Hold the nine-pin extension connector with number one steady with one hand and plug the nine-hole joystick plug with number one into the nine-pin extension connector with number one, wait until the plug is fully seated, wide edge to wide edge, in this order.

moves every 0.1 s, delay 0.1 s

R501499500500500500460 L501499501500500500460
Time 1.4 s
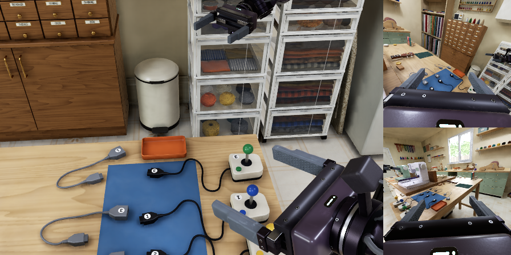C539 R513613488431507428428500569110e609544549 L517592334433522571571489570110e629532306

R497498496501500499460 L498499504499498499460
R490497489502501498460 L494499510499494498460
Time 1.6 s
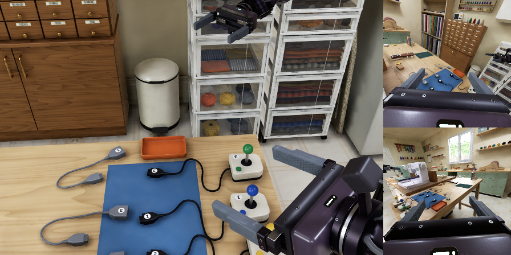C539 R513613487431508428428500569110e609544549 L516592335433523570570489571109e629532306

R481495479503502496500 L489499517498490496500
R474493471505502494460 L484500522497486494460
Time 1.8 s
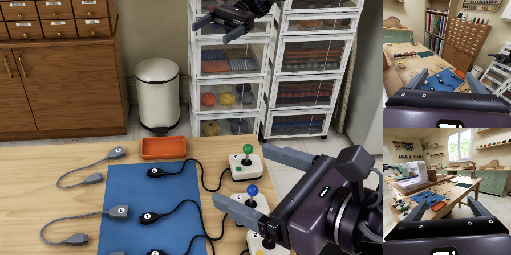C539 R508612483430511429429501570086e607544549 L514592339428526565564488576080e631533307

R469491467506502494460 L481500525496484493460
R468491466506502494500 L481500526496483493472
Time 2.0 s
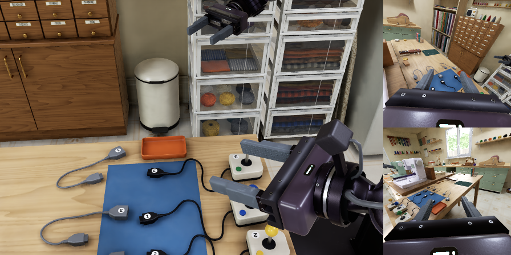C539 R501610475430518431430501571057e603545548 L509592344423532555554487583051e633536309

R469491466506502493500 L481499525496483494500
R469489467506502493500 L481500524496483493500
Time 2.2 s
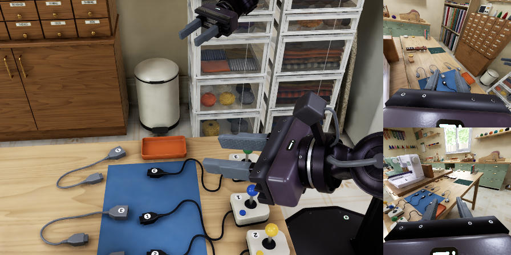C539 R492608466430526434431501573046e598548545 L503592351417538541539487591038e633540311

R470489467506502493500 L481500524496483493500
R470489466506503494500 L481500524496484493500
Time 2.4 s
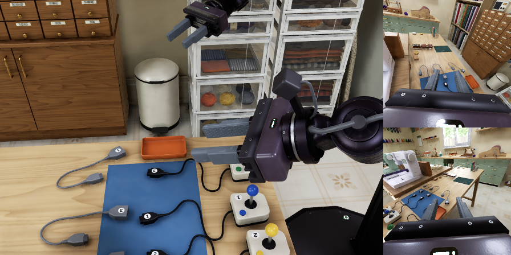C539 R487606460430531435432501574046e593550542 L500592355415543531529488595038e631546314

R469488467506503494500 L481501523496484493500
R469488467506502493500 L481501522496483493500
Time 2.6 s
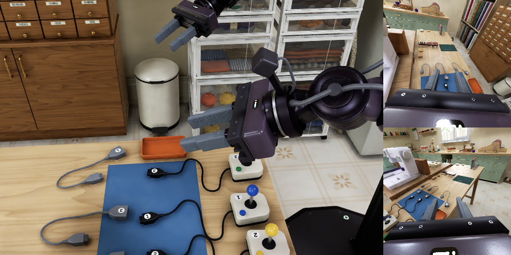C539 R480604452430537438434501575046e586552537 L495593360415548520517489598038e626552318

R469488467506502493500 L481501522496483493500
R470487467506502493500 L481501522496483493500
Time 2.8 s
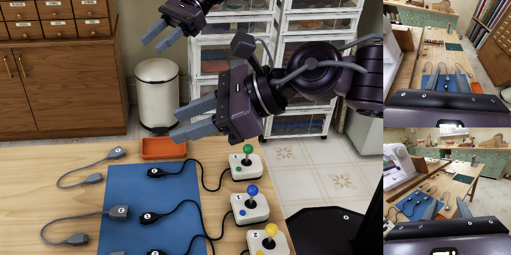C539 R472601445432543441435501576046e579554531 L491593365415553507503492600038e620559325

R470486467506503494500 L482501522496483493500
R470486467506503494500 L482502522496484493500
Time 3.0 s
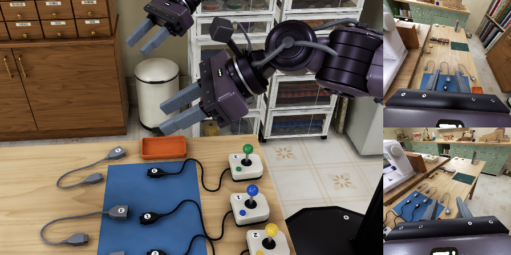C539 R465598437433549445437501578046e571554524 L486593370418557495490495599038e612564332

R474488472505502494500 L485502518497486494500
R481489479504501495500 L489500513497489495500
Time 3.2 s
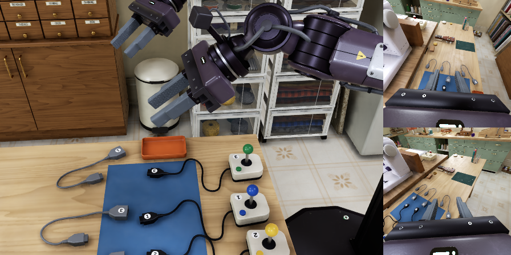C539 R459596431434554448438500579046e563553517 L482594374422561485479498598038e602566336

R490493487503501497500 L495499508498493497500
R498496495
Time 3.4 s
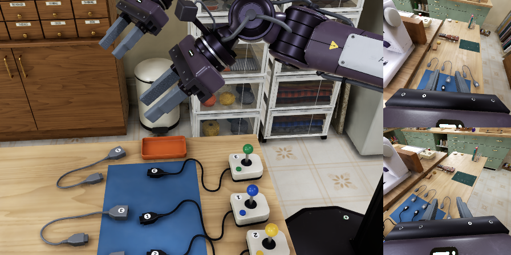C539 R456595427435557450439500579046e560552513 L480594376425563479473500596038e596565338

L502499500
L502499500
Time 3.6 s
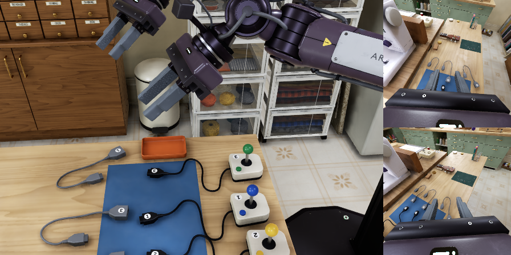C539 R456594427435558450439500579046e559552513 L480594376425563479473500596038e596565338

hold
hold
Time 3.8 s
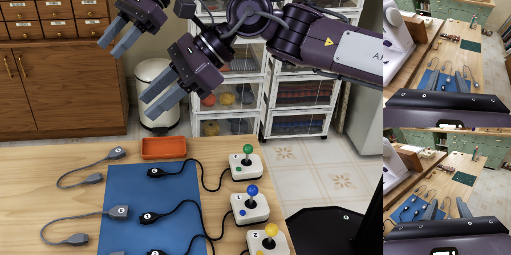C539 R456594427435558450439500579046e559552513 L481594376425563479473500596038e596565338

hold
hold
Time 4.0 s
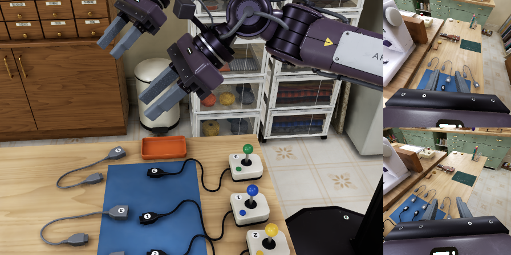C539 R456594427435558450439500579046e559552512 L480594376425563479473500596038e596565338

hold
hold
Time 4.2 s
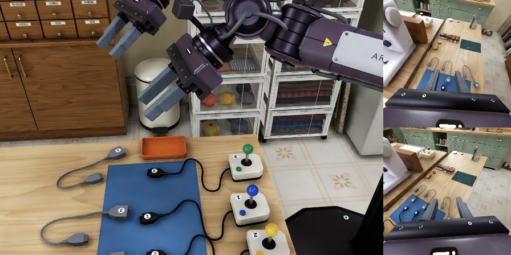C539 R456594427435557450439500579046e559552512 L480594376425563479473500596038e596565338

hold
R502499501 L502499500
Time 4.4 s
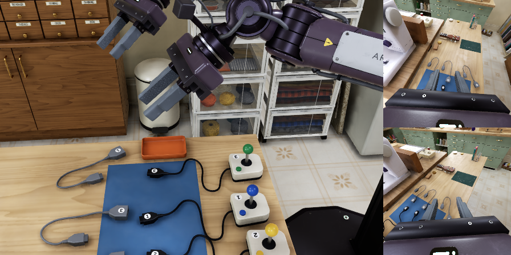C539 R456594427435557450439500579046e559552512 L480594376425563479473500596038e596565338

R502499501
hold
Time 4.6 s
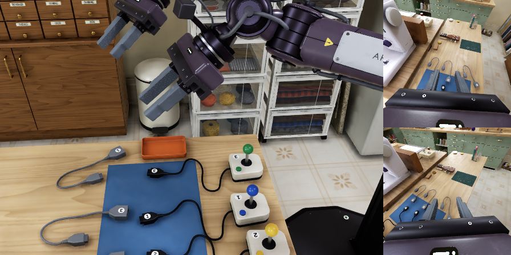C539 R456594427435557450439500579046e560552513 L480594376425563479473500596038e596565338

L502499501
hold
hold
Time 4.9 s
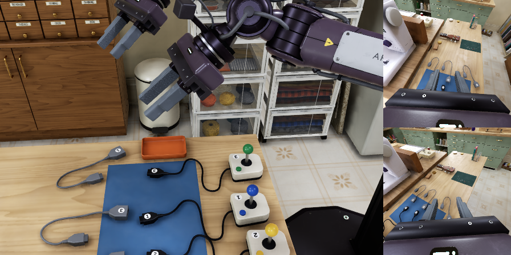C539 R456594427435557450439500579046e560552513 L481594376425563479473500596038e596565338

Le495495495
Le490488487
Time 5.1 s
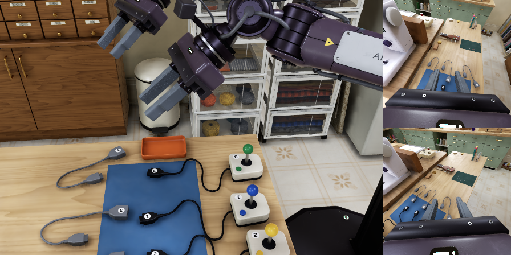C539 R456594427435557450439500579046e560552513 L481594376425563479473500596038e595563336

Le488485485
Le488485486
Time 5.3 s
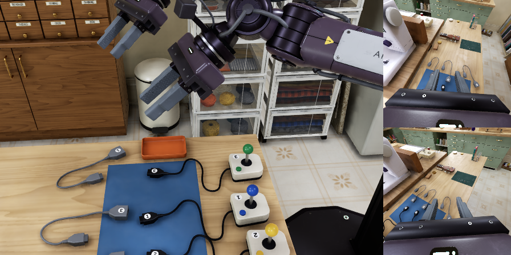C539 R456594427435557450439500579046e560552513 L481594376425563479473500596038e593560332

Le488485488
Le489485490
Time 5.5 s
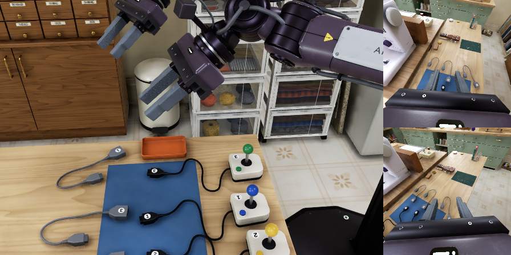C539 R456594427435558450439500579046e560552513 L481594376425563479473500596038e591556329

hold
R502499501
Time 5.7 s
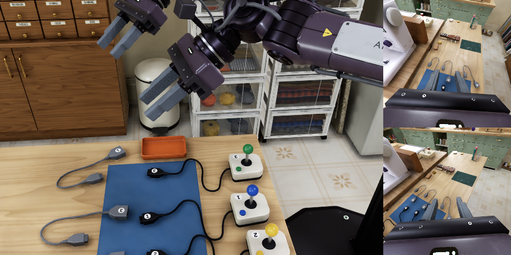C539 R456594427435557450439500579046e560552513 L481594376425563479473500596038e589553327

hold
hold
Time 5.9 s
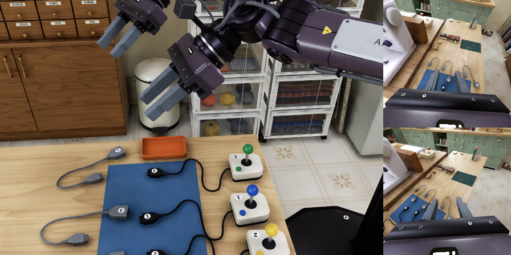C539 R456594427435557450439500579046e560552513 L481594376425563479473500596038e589554327

hold
R501500500 L501500500
R501504500e499507496 L501504500e497504500
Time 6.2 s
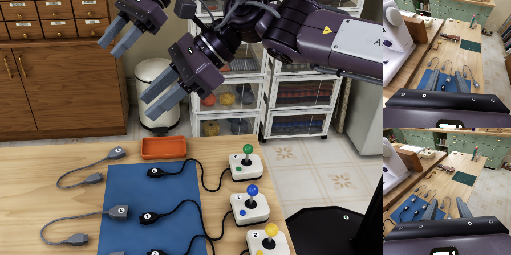C539 R456594427435557450439500579046e560552513 L481594376425563479473500596038e589554327

R501509500e500512497 L501509500e497509500
R501514501e499516498 L501513500e498516502
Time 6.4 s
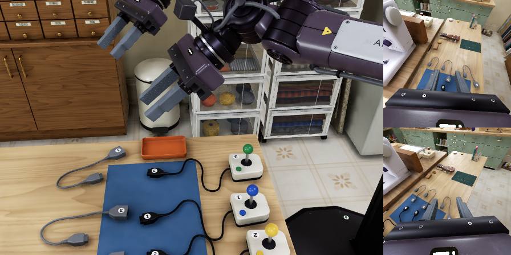C539 R456596427435558450439500579046e560555512 L481596376425563479473500596038e589555327

R501516501e498518498 L501517500e499520502
R502521501e499521498 L501522501e498522502
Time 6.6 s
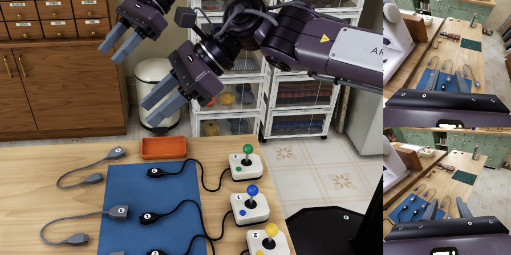C539 R456601427435557450439500579046e560559512 L481601376425563479473500596038e589560327

R501525501e499522497 L501525501e498522502
R501525500e499521497 L501524500e498522502
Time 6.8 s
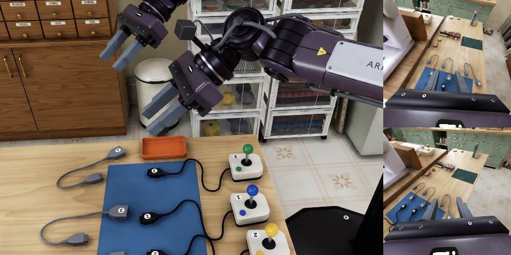C539 R456605428435558450439500579046e560564512 L481605376425563479473500596038e589564327

R501520500e498520497 L501521500e499522502
R501518500e498520498 L501519500e499521502
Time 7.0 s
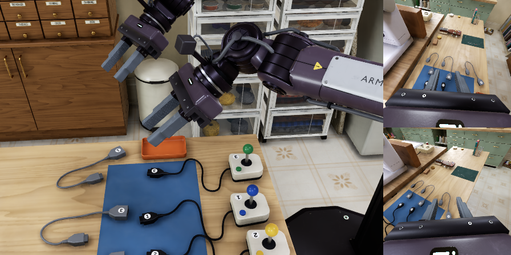C539 R456611427435558450439500579046e560568512 L481610376425563479473500596038e589569327

R502519500e498520498 L502519500e499522502
R501520500e499520498 L502520500e499522502
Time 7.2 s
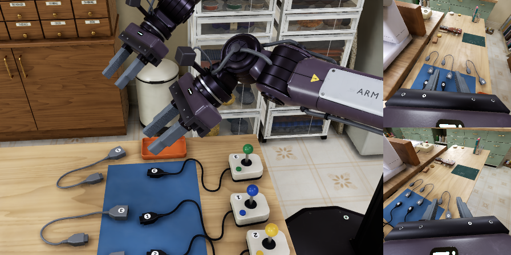C539 R456616427435558450439500579046e560573512 L481616376425563479473500596038e589573327

R501520501e499520497 L501520501e499522502
R501518501e499520498 L501519501e498521503
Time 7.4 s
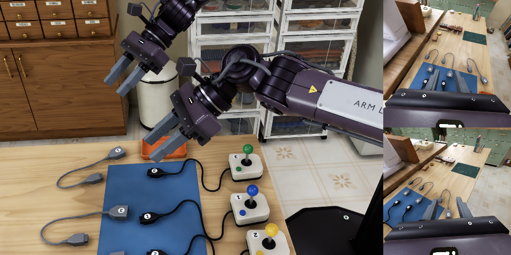C539 R456620427435557450439500579046e560578512 L481620376425563479473500596038e589578327

R501519500e498520498 L501519500e499521502
R501520500e498520498 L501520500e499522502
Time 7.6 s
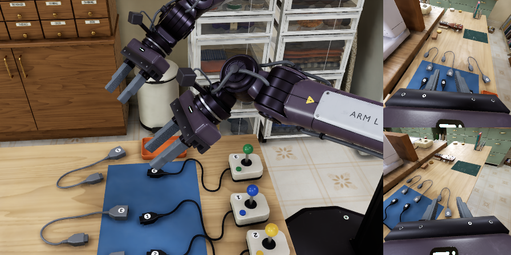C539 R456624427435557450439500579046e560582512 L481624376425563479473500596038e589582327

R501520500e499520498 L501520500e499522502
R501518501e499520498 L501519501e499522502
